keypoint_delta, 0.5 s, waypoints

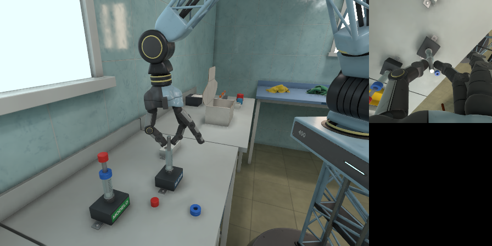R -49 273 563, 9 100 2, 98 -9 18, 11, tips 0 -17 176, 30 98 175, 0 18 179, -30 100 175. Camera 440, 1 36 93, 100 -1 0

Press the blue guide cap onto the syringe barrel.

R506461490466503492533497512t500480500i500523484m500516499r500523483
